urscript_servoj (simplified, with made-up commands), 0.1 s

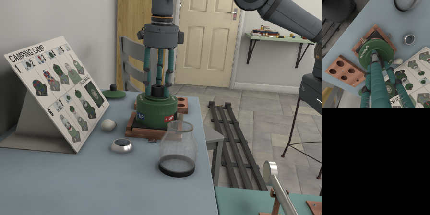R joints -54 62 55 45 -29 96 144, 637 59 128, 0 0 -100, 2 100 0, 50. Torso joints 759. Camera 590 985 406, 3 -94 -34, -100 -6 7
servoj([-0.9509, 1.0897, 0.9600, 0.7808, -0.5135, 1.6823, 2.5144])
rq_move(156)
set_torso([0.759])

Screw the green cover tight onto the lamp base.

servoj([-0.9546, 1.0916, 0.9612, 0.7786, -0.5133, 1.6829, 2.5255])
rq_move(150)
